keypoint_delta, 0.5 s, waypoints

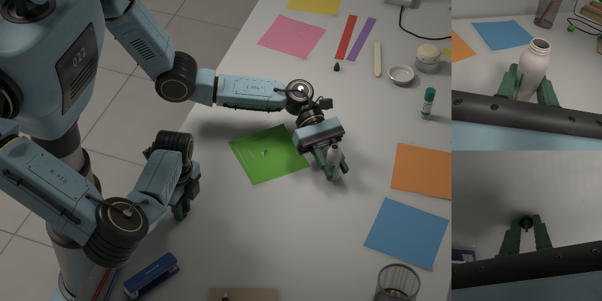R -135 1305 1040, 1 100 0, 49 -1 87, 21. L 221 1281 1133, 37 30 -88, -92 1 -39, 30. Camera 1324, -2 73 68, 100 3 0

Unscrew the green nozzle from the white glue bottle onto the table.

R500507500509501519489501482 L500505500506499502493500497
